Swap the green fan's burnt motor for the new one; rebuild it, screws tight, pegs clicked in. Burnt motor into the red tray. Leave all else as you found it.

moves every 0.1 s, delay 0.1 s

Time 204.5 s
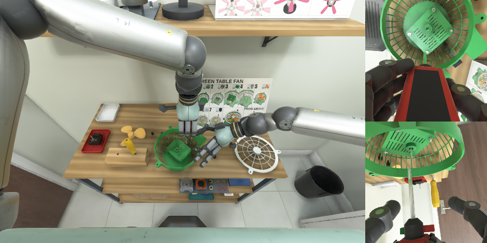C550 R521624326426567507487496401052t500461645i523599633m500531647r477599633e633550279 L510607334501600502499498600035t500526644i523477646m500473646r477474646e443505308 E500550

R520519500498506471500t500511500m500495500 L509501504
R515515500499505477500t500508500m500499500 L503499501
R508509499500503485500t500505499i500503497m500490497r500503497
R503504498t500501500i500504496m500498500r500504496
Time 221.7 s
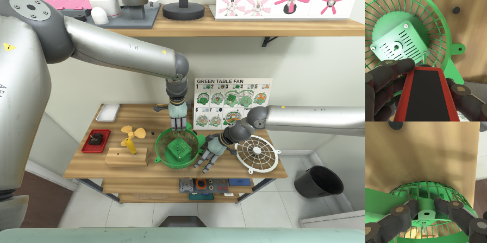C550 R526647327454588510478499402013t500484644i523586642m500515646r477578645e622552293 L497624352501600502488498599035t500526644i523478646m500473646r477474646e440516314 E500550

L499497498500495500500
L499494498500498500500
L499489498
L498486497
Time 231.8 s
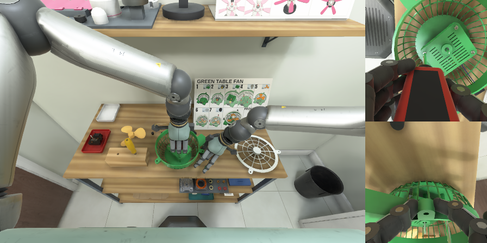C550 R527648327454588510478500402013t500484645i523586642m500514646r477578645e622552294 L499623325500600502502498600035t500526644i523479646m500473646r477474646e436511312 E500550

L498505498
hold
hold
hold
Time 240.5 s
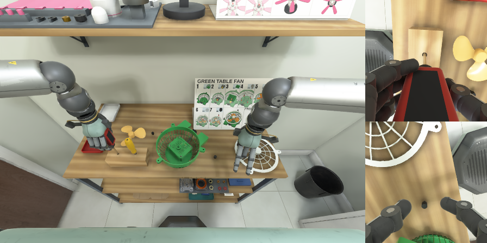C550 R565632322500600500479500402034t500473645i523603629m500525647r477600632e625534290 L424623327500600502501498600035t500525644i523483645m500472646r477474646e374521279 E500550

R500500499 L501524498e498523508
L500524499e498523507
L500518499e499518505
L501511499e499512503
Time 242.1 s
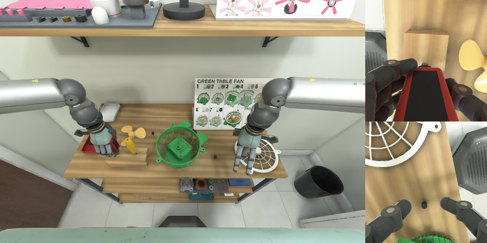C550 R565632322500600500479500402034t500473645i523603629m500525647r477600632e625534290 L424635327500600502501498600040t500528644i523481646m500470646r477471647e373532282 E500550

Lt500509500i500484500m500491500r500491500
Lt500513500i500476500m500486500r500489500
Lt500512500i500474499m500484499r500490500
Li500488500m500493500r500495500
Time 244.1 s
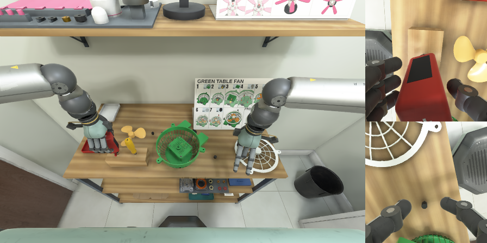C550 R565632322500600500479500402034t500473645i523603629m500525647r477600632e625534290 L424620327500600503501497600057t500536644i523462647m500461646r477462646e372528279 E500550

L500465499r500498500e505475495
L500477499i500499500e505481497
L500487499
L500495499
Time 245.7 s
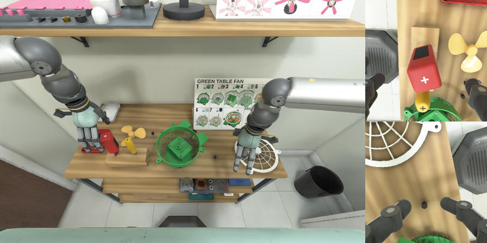C550 R565632322500600500479500402034t500473645i523603629m500525647r477600632e625534290 L424607327500600502501498600116t500566647i523411639m500433648r477416642e373518275 E500550

Lt500509498i500486490
Lm500498499r500491492
Lt500503499r500490492
L498497500500501500500t500499500m500502500r500492493
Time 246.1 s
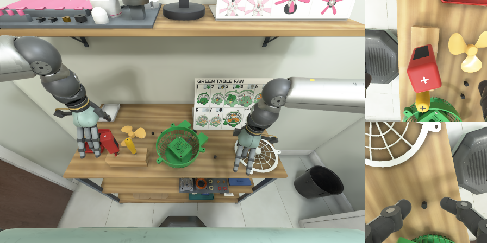C550 R565632322500600500479500402034t500473645i523603629m500525647r477600632e625534290 L424607327500600502501498600126t500575645i523398630m500426647r477402634e373518275 E500550

L491490503499503500500t500494500m500506500
L481490508499505500500t500491500m500509500e500494496
L470504515498507500500t500490499m500510499e499500499
L463521519498509500500t500491499m500510499e500508505
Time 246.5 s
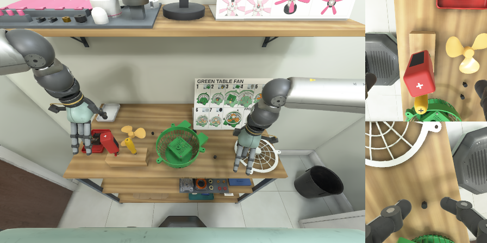C550 R565632322500600500479500402034t500473645i523603629m500525647r477600632e625534290 L418604330500600501507499600116t500568646i523398629m500434647r477398629e372517274 E500550

L462533521498510500500t500492500m500510500e502511510
L471536523498511501500t500494500m500510500e507512518
L487539527498512501500t500494499m500511500e517512531
L506539530498512501500t500493499m500511500e525514539
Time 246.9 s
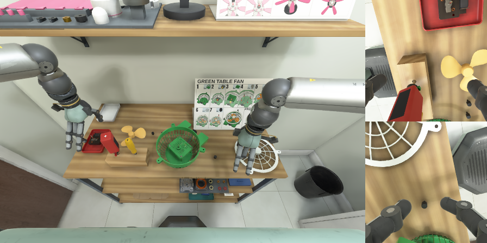C550 R565632322500600500479500402034t500473645i523603629m500525647r477600632e625534290 L404619340500600497522503597094t500559645i523398629m500447647r477398629e373521278 E500550

L521537530499511502500t500493499m500511500e530520543
L529535529499510501500t500492500m500511500e533525542
L532535529499510501500t500492500m500512500e538525541
L531534528499510501500t500491500m500512500
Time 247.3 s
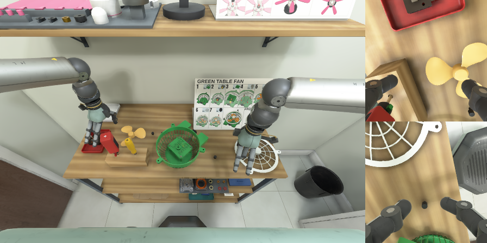C550 R565632322500600500479500402034t500473645i523603629m500525647r477600632e625534290 L412635353498600493538507592073t500551645i523398629m500460646r477398629e385529294 E500550

L529531527499509501500t500491500m500505500e541527533
L524527523499508501500t500491500m500505500e537527526
L518519516500505500500t500491500
L510510508500503500500t500490500m500502500
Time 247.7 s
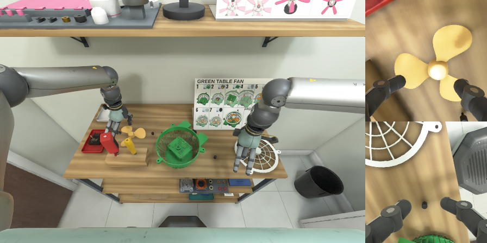C550 R565632322500600500479500402034t500473645i523603629m500525647r477600632e625534289 L424648364496600491549510586055t500542645i523398629m500469647r477398629e401540308 E500550

L504503502t500494499m500510498r500501501
L500500500t500499500m500501500r500499500
Lt500499500m500498500
Lt500497500m500495501
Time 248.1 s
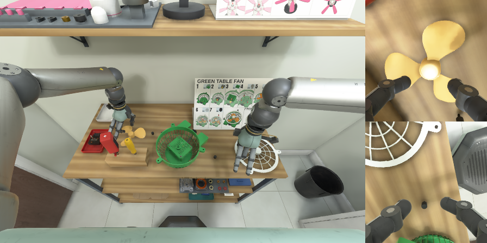C550 R565632322500600500479500402034t500473645i523603629m500525647r477600632e625534290 L425650366496600491551510586045t500535645i523398629m500472646r477397629e406542311 E500550

L500502499m500498500
L501512499500498500500t500497500m500499500
L501520498
L501520498501498500500
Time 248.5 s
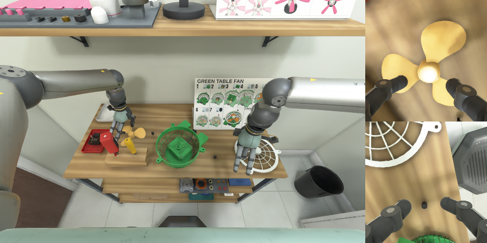C550 R565632322500600500479500402034t500473645i523603629m500525647r477600632e625534290 L426655366496600491549510586045t500532645i523398629m500470646r477399630e407545311 E500550

L500517499
L500515499
L500513499
L500507499
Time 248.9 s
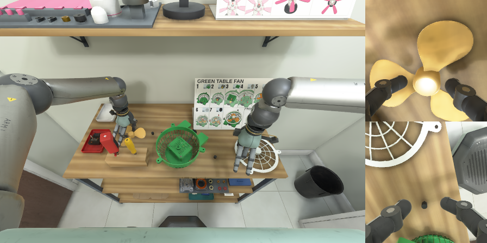C550 R565632322500600500479500402034t500473645i523603629m500525647r477600632e625534290 L426662366496600492548509587044t500532645i523398629m500470646r477399630e408550312 E500550

hold
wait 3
Lt500498500m500502500
Lt500495500m500504500
Lm500505500
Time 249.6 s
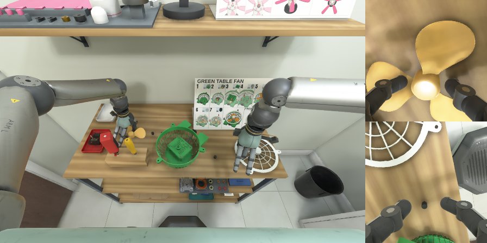C550 R565632322500600500479500402034t500473645i523603629m500525647r477600632e625534290 L426662366496600492548509587043t500531645i523398629m500471646r477399630e408550312 E500550

Lt500496500m500504500
Lt500496500m500504500
Lt500496500m500504500
Lt500496500m500504500
Lt500498499m500503499r500499499
Lt500496499i500502502m500508498r500501501
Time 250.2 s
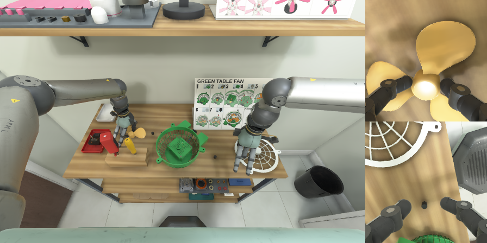C550 R565632322500600500479500402034t500473645i523603629m500525647r477600632e625534290 L426662366496600492548509587032t500525645i523398629m500476647r477399630e408550312 E500550

Lt500492498i500506505m500514496r500504504
Lt500491498i500508506m500514496r500507506
Lt500489497i500507505m500515495r500508506
Li500506505
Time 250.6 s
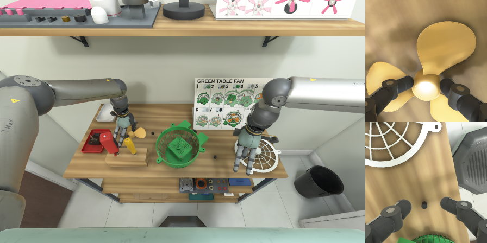C550 R565632322500600500479500402034t500473645i523603629m500525647r477600632e625534290 L426662366496600492548509587029t500525645i523403634m500478646r477402634e408550312 E500550

Li500507504m500515495r500506504
Lt500489497i500507504m500516495r500506504
R503500500500499500500t500498500m500503500 L500495499i500506504r500507504
R511503503500496501500t500494500m500506500e506500494 L502482499i500507504m500517494
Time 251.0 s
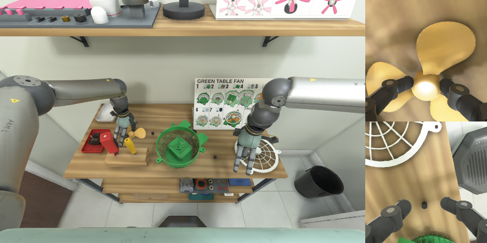C550 R565632322500600500479500402034t500473645i523603629m500525647r477600632e625534290 L426662366496600492548509587029t500525645i523412640m500478646r477410639e408550312 E500550

R522507508500492502500t500492500m500508500e511502488 L507470500i500507504r500504502
R536512513500487504500 L521463501i500504502r500504502
R545516516499484505500 L536464502i500503502r500504502
R550518519499483506500 L545468505499500501500t500488496i500503501m500518494r500504502
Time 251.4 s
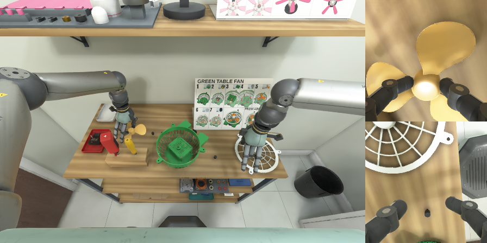C550 R576636326495600499494499400048t500466645i523603629m500532647r477600631e632537282 L432650367496600492548509587029t500524645i523418644m500478646r477417643e410542312 E500550

R550518520499482506500 L548472503i500502501r500503501
R546517518499482505500 L548474497r500503501
R537513514499485504500e498502504 L545476488i500502500
R526508510499489502500 L544480478e514485502
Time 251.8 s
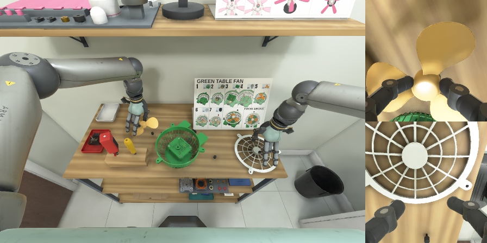C550 R593643333488599494516496401050t500465645i523603629m500533647r477600631e633540278 L449640367495599491548510587029t500524645i523420645m500478646r477421645e417538315 E500550

R515504505500494501500 L543485470e513483501
R505502501500497500500 L543492466e515490502
L543495467500500500500e517496503
R499498500 L544497467e521494503
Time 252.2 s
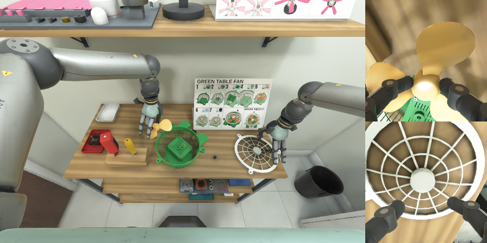C550 R602646336486599492527496404050t500465645i523603629m500533647r477600631e633540280 L469633357495600492548510587029t500524645i523423645m500478646r477422645e423532316 E500550

R499498500 L542496469e523490502
L540497470500500499500
L534497474
L523498482
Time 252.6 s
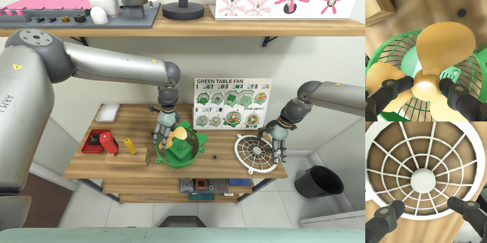C550 R602646337486599492528496404050t500465645i523603629m500533647r477600631e632540280 L490632342495600492548510587029t500524645i523423645m500478646r477422645e434529317 E500550

L513498489
L505499494
hold
hold
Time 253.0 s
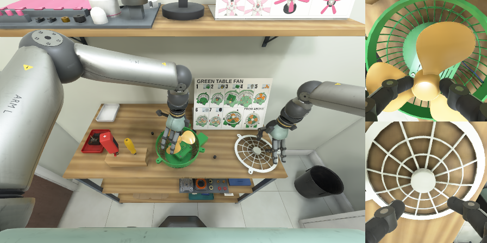C550 R602646337486599492528496404050t500465645i523603629m500533647r477600631e632540280 L495632338495600492548510587029t500524645i523423645m500478646r477422645e436529317 E500550

L499499499
hold
hold
R499498498 L498499499
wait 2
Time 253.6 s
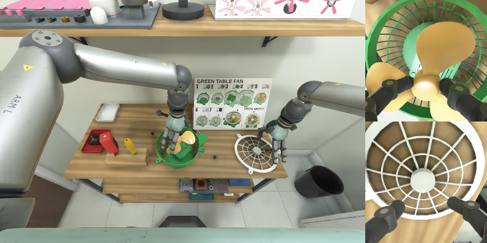C550 R602646336486599492527496404050t500465645i523603629m500533647r477600631e633540280 L495632338496600491548510587029t500524645i523423645m500478646r477422645e436529317 E500550

R498499499
hold
R499499499 L499503499
L500514499502500500500
L500523499
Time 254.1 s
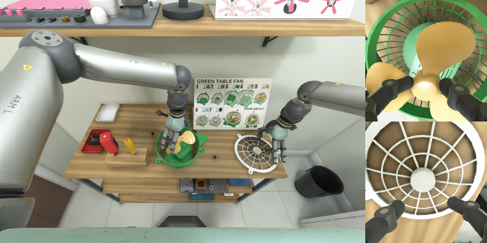C550 R602646337486599492528496404050t500465645i523603629m500533647r477600631e633540280 L495633338496600492548509587029t500524645i523423645m500478646r477422645e436531317 E500550

L500524499
L499520499501500499500
L499515499
L499510499
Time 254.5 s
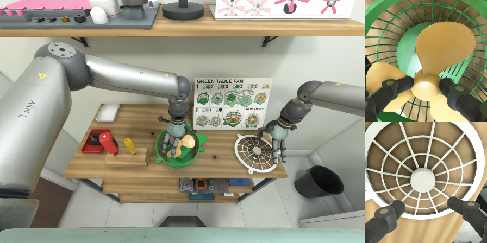C550 R602646336486599492528496404050t500465645i523603629m500533647r477600631e633540280 L495643338496600493548508587029t500524645i523423645m500478646r477422645e437537318 E500550

L499505499
hold
hold
L499503499500499500500
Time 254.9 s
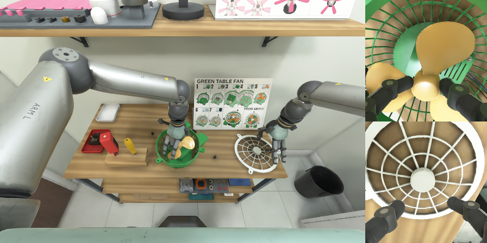C550 R602646337486599492528496404050t500465645i523603629m500533647r477600631e633540280 L496645338496600494548507587029t500524644i523423645m500478646r477422645e437538318 E500550

L499506499
L499508498500499501500
L499509498
hold
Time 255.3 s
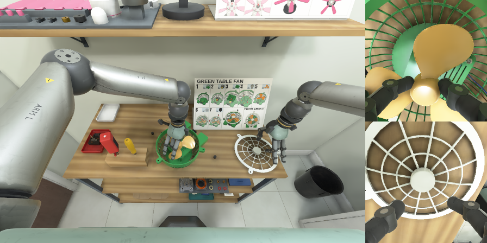C550 R602646337486599492528496404050t500465645i523603629m500533647r477600631e633540280 L496647338496600494547508588025t500522644i523423645m500480646r477422645e438539319 E500550

hold
hold
L499499499
hold
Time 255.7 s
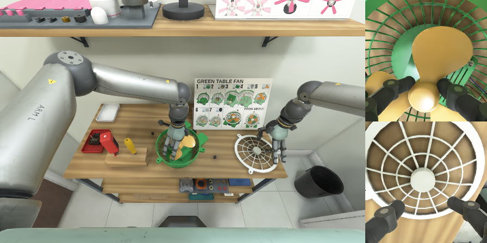C550 R602646337486599492528496404050t500465645i523603629m500533647r477600631e633540280 L495647339495600494547508588024t500521643i523423645m500480646r477421644e438539319 E500550

hold
hold
L499499499
hold
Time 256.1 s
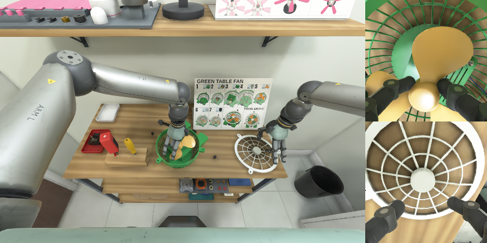C550 R602646337486599492528496404050t500465645i523603629m500533647r477600631e633540280 L495647338495600494547508588024t500522643i523423645m500480646r477421644e438539319 E500550

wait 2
Lt500493498m500512496
Lt500498499m500504499
Lt500501500m500499500
hold
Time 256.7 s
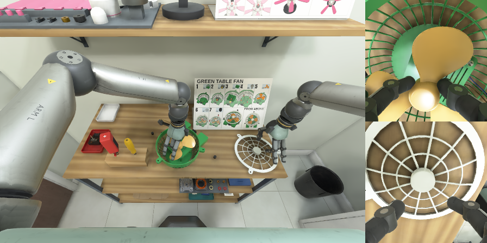C550 R602646337486599492528496404050t500465645i523603629m500533647r477600631e633540280 L495647338495600494547508588026t500523644i523423645m500479646r477421645e438539319 E500550

Lt500501500
Lt500501500m500499500
Lt500504500i500497499m500496500r500497499
Lt500508501i500489495m500492500r500489494
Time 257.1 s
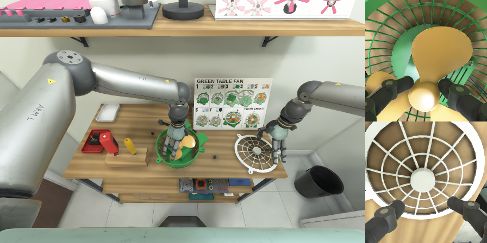C550 R602646337486599492528496404050t500465645i523603629m500533647r477600631e633540280 L495647338495600494547508588029t500524644i523423645m500477646r477421645e438539319 E500550

Lt500508501i500483491r500484491
Lt500505501i500484490m500496500r500485490
Li500487491r500488491
Li500491493r500491493
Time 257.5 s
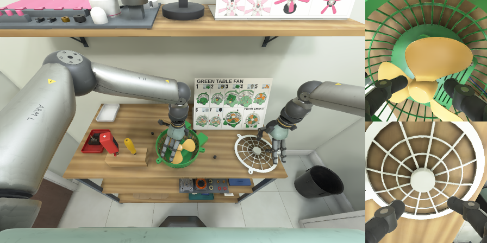C550 R602646337486599492528496404050t500465645i523603629m500533647r477600631e633540280 L495647338495600494547508588043t500531645i523404635m500470646r477404634e438539319 E500550

Li500494495
hold
Li500498498r500499499
L499497499
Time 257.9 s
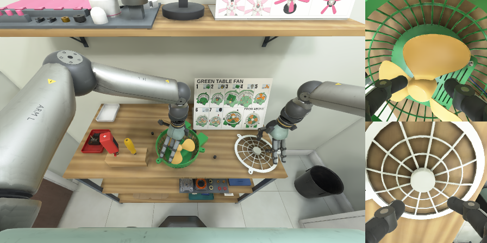C550 R602646337486599492528496404050t500465645i523603629m500533647r477600631e633540280 L495647338495600494547508588043t500531645i523399630m500470646r477398630e438539319 E500550

L500486498
L501477497500503501500
L502475495499517503500
L503480494497532506500
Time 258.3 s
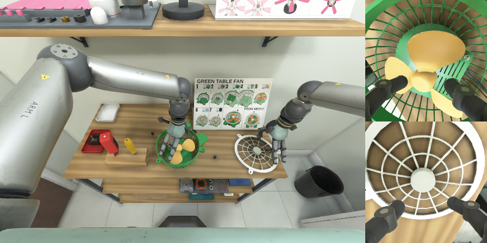C550 R602646336486599492528496404050t500465645i523603629m500533647r477600631e633540280 L496641338494600494551508586043t500531645i523398629m500470646r477398629e438536318 E500550

L504488493497542508500
L504496492498546509500
L503500491500547510500
L503501491502547509500e534483491
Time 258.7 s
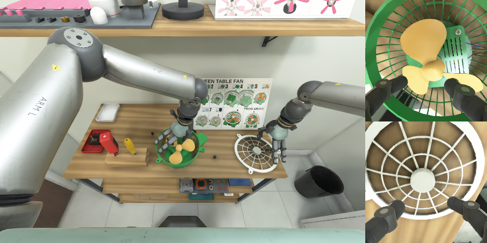C550 R601646336486599492528496404050t500465645i523603629m500533647r477600631e632540280 L497637335477597502593521531043t500531645i523398629m500470646r477397629e453526316 E500550

L503502490504546508500e528484491
L502502490505546508500
L502502490506546507500e514491494
L501501491507545506500e503498498
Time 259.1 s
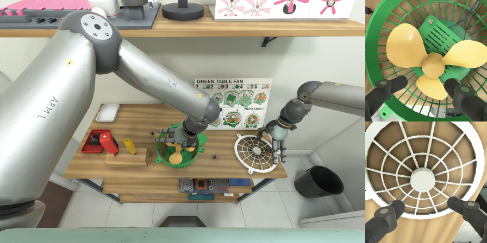C550 R601646337486599492528496404050t500465645i523603629m500533647r477600631e632540280 L499638332474594523592531475043t500531645i523398629m500470646r477397629e462521313 E500550

L501501492507542504500e497500500
L501501493507535503500e489507505
L500501494505525501500
L499501496503516500500
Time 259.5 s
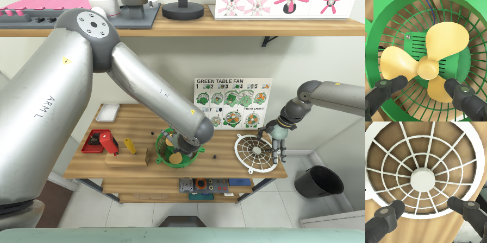C550 R601646337486599492528496404050t500465645i523603629m500533647r477600631e632540280 L500639329490589544560541431043t500531645i523398629m500470646r477397629e459521314 E500550

hold
hold
L499501499500500500500
L498507502
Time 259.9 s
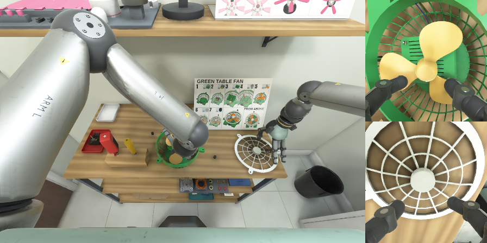C550 R601646337486599492528496404050t500465645i523603629m500533647r477600631e632540280 L500639329493588546555542428043t500531645i523398629m500470646r477397629e458521314 E500550

L497513505
L497514505500500500500
L498511505
L498509504e498512503
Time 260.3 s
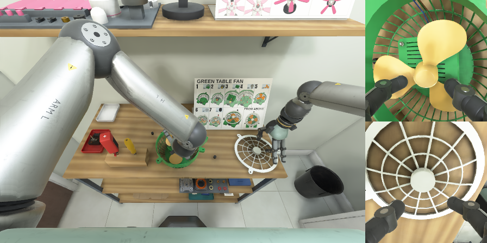C550 R602646337486599492528496404050t500465645i523603629m500533647r477600631e633540280 L499644331492588546555542428043t500531645i523398629m500470646r477397629e458524315 E500550

L499508503e495514504
L498508503e495516504
L498508504e494515504
L498505502500500500500e495512503
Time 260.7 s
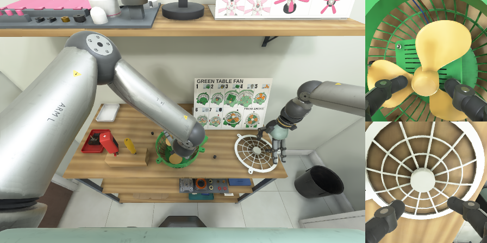C550 R601646337486599492528496404050t500465645i523603629m500533647r477600631e633540280 L499648334492588546555542428043t500531645i523398629m500470646r477397629e456531317 E500550

Le499504501
hold
hold
Lt500499500m500501500
